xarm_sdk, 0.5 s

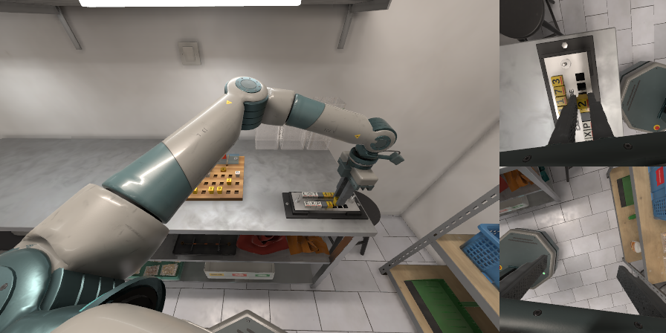R 338 -499 238, 0 0 -100, 0 -100 0, 128. L 602 -107 73, 0 0 -100, -92 -39 0, 20. Base. Head 24 41. Camera 132 31 550, 69 31 -66, 41 -91 0
right.set_servo_cartesian([338.2, -499.2, 237.5, -179.9, 0.1, 0.0])
right.set_gripper_position(850)
left.set_servo_cartesian([601.5, -106.9, 72.6, -179.9, 0.1, -67.0])
left.set_gripper_position(132)
base.move(0.0, 0.0, 0.0)
head.move(24.0, 40.9)

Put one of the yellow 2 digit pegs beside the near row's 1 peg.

right.set_servo_cartesian([338.0, -499.4, 237.4, -179.9, 0.1, 0.0])
left.set_servo_cartesian([601.1, -107.0, 68.9, -179.9, 0.0, -67.0])
left.set_gripper_position(0)
head.move(23.9, 40.9)
